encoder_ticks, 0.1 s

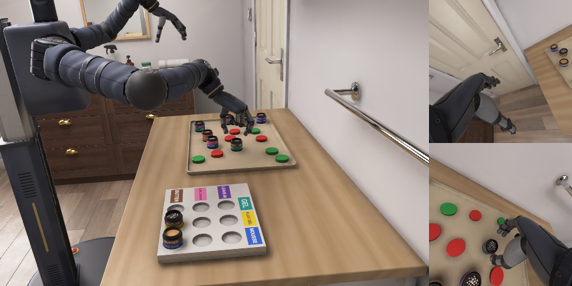R joints 74 54 -83 108 -138 87 -89, 565 -283 71, 0 0 -100, 83 -56 0, 50, tips 15 14 124, 24 79 126, 6 79 125, -10 40 66, -21 39 60. L joints 91 61 -56 117 76 -98 50, 495 269 320, 0 0 -100, -100 0 0, 96, tips 15 12 123, 21 -106 124, 4 -106 125, -13 -107 122, -28 -104 102. Torso joints 680. Base. Camera 183 -1261 467, 28 88 -38, 95 -32 -6
2893,2659,1100,3282,482,3034,1030,50,15,14,124,24,79,126,6,79,125,-10,40,66,-21,39,60,3080,2742,1410,3377,2907,928,2613,96,15,12,123,21,-106,124,4,-106,125,-13,-107,122,-28,-104,102,680,0,0,2048

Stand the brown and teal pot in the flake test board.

2883,2659,1096,3281,472,3025,1036,50,15,13,124,24,80,126,6,80,125,-10,40,66,-21,39,60,3080,2741,1409,3377,2907,928,2613,96,15,12,123,21,-106,124,4,-106,125,-13,-107,122,-28,-104,102,680,0,0,2048
